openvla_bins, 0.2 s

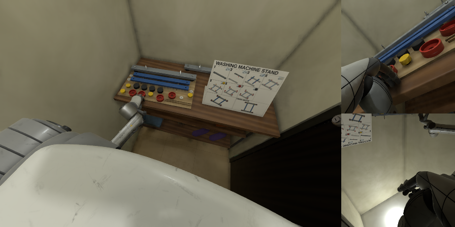R 281 405 370, 50 -67 -55, -60 -72 35, 104, tips 9 -10 133, 25 112 135, 7 113 135, -11 113 131. L -211 -59 882, 1 28 96, -5 96 -28, 77, tips 11 -1 134, 24 -93 136, 6 -96 135, -11 -103 132. Base. Camera 720, 0 -53 -85

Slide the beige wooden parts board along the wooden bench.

128 128 128 128 128 128 255 128 128 128 128 128 128 128 128 128 128 128 128 129 125 130 128 128 128 242 128 128 128 128 124 126 128 125 127 128 129 127 128 128 128
